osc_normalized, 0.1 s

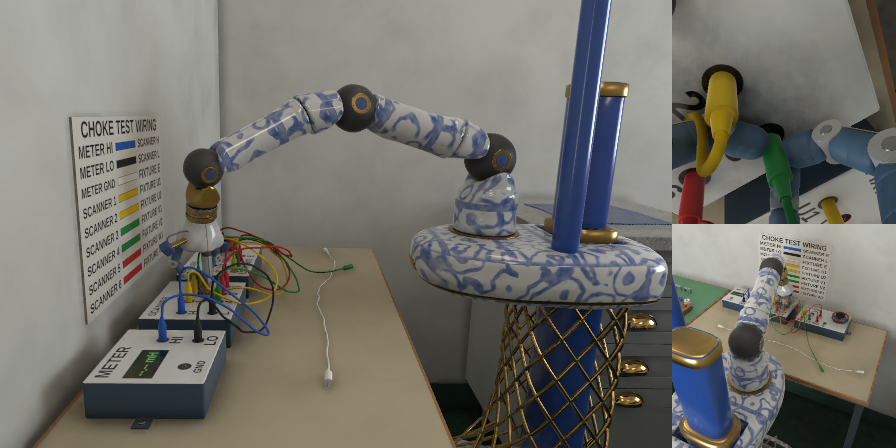R 688 123 862, 12 -23 -96, 50 -83 26, 5, tips 0 -19 132, 6 4 132, -5 3 132. Base. Camera 443 1138 1210, -4 -98 -21, -100 3 3

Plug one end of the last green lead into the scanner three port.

[0.000, 0.000, 0.000, 0.000, 0.000, 0.000, 1.00, 0.000, 0.000, 0.000, 0.000, 0.000, 0.000, 0.000, 0.000, 0.000, 0.000, 0.000, 0.000]
